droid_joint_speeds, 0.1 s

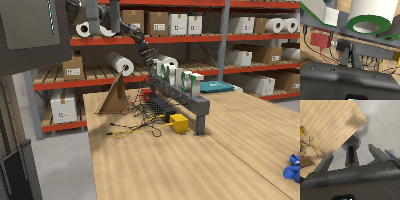R joints 152 7 -126 123 -34 39 -154, 380 -76 534, 0 0 -100, 0 -100 0, 110. L joints 53 93 -88 62 -37 16 100, 306 856 232, 31 17 -94, 50 -87 1, 10. Torso joints 920. Base. Camera 580 -557 530, -19 93 -32, 98 20 -1

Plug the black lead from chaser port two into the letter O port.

[0.00, 0.00, 0.01, 0.00, 0.00, 0.00, 0.01, 0.00, -0.01, -0.07, 0.01, -0.13, -0.01, 0.04, -0.04, 1.00, 0.000, 0.000, 0.000, 0.00]
